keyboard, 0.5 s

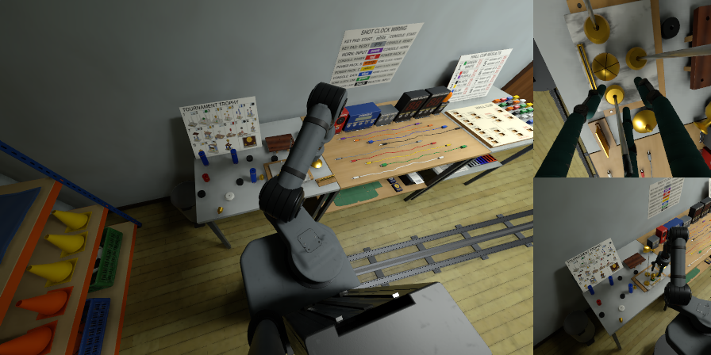R 188 781 589, -13 98 14, -69 -19 69, 64. Base. Head -17 56. Camera 1613, 0 83 56, 100 0 0

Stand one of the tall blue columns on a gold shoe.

> a1 r107 s1
